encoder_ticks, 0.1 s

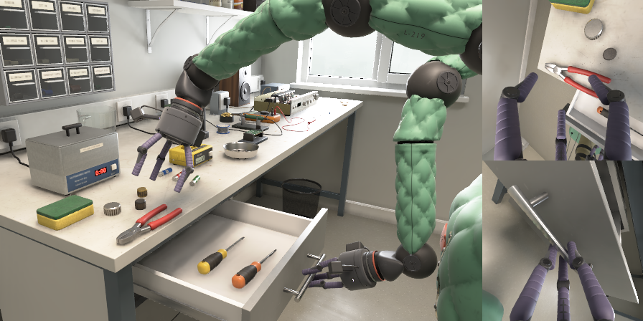R joints -30 47 84 60 39 -71 75, 435 50 23, 87 -1 -50, 50 0 87, 19. L joints -5 50 17 54 123 -67 74, 713 257 283, 14 50 -86, 72 -65 -26, 87. Torso joints 178. Camera 229 801 559, 45 -84 -31, -88 -48 2
1701,2577,3008,2734,2490,1243,2903,19,1991,2612,2238,2660,3452,1281,2895,87,178

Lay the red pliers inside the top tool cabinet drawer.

1699,2578,3009,2733,2488,1242,2904,0,2015,2650,2239,2636,3440,1304,2902,87,178
